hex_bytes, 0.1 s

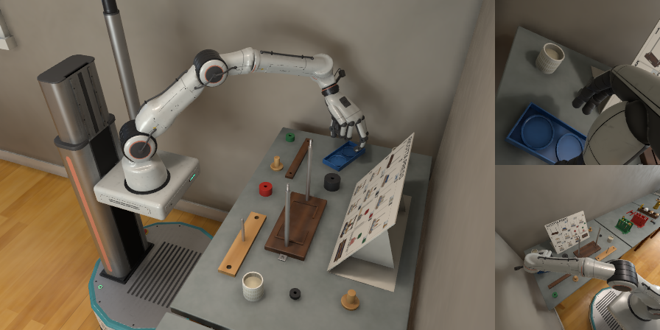R 338 968 1348, -2 100 -1, 67 0 -74, 94, tips 22 9 177, 34 124 178, 9 124 178, -14 57 94, -30 56 85. Base. Camera 1055, -3 62 78, 100 4 0

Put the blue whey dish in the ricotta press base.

80C7FC8378008008004DC800800800800800800800800800800800800800800800800800800
